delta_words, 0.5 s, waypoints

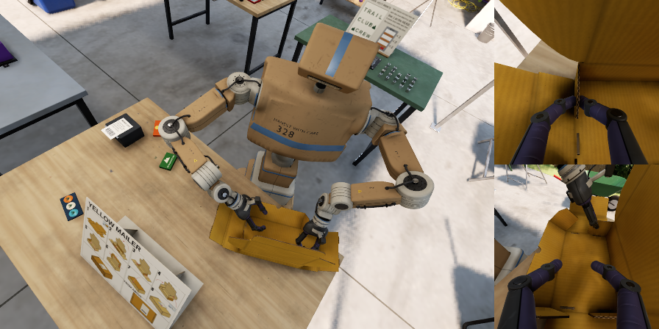R 187 832 278, 77 62 -18, -17 -7 -98, 45, tips 0 -31 146, 0 30 146. L 360 898 176, -20 81 -55, -97 -11 20, 0, tips 0 7 145, 0 -6 145. Base. Camera 952, 12 84 53, 99 -15 0

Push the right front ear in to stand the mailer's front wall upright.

R left 40 down 6 away 77 tipnear 21 ccw 9 tipright 17 close 1i500499499 L down 3 away 1 tipaway 0t500477485i500535475 B500500500
